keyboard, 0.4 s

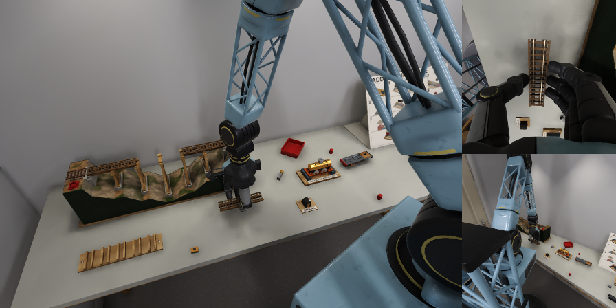R 5 670 559, -1 100 0, -27 0 96, 32, tips 0 -31 176, 30 24 178, 0 24 178, -30 24 178. Camera 731, -2 65 76, 100 4 0

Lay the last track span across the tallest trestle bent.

> a8 r94 w4 x15
